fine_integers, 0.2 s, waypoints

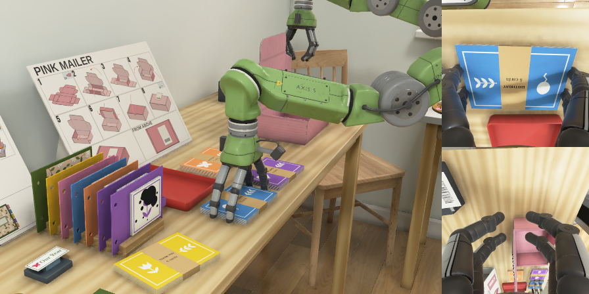R 597 -353 963, -2 16 -99, -100 0 3, 30, tips 19 -23 146, 18 23 147, -18 23 147, -18 -23 147. L 445 403 790, 0 0 -100, 4 100 0, 126, tips 18 79 143, 18 -79 143, -18 -80 143, -18 79 143. Base. Camera 25 1335 1278, 42 -84 -34, -89 -46 2
59673,-35287,96278,-21455,21550,1983,2975,1863,-2275,14640,1842,2301,14687,-1842,2300,14691,-1842,-2276,14678,44550,40322,78994,-622,-31378,22,12610,1841,7921,14329,1842,-7946,14332,-1842,-7954,14321,-1842,7944,14309,0,0,0

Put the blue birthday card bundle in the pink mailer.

59705,-35249,96278,-21461,21556,1984,3001,1861,-2316,14658,1842,2315,14708,-1842,2309,14712,-1842,-2285,14699,44558,40382,80351,-610,-31380,2,12610,1840,5125,15031,1842,-3280,15156,-1842,-3289,15144,-1842,3370,15168,-15,-17,-2
